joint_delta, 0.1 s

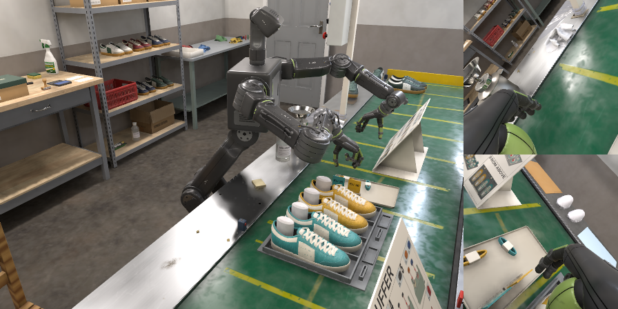R joints 73 40 -92 129 36 -81 81, 408 -76 150, -1 1 -100, 98 20 0, 53, tips 15 13 124, 24 81 125, 6 81 125, -10 40 66, -22 39 60. L joints 96 23 -126 56 107 -102 165, 518 306 143, -3 -2 -100, 76 -65 -1, 94, tips 15 7 124, 21 -101 126, 4 -101 125, -13 -102 121, -28 -99 105. Torso joints 427. Base. Camera 356 -1493 837, -26 87 -43, 96 28 -1

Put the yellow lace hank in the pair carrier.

R458377487419449420603501t500500500i500500500r500500500l500501500 L500500500501500500500501t500500500i500500500m500499500r500500501 B500500500
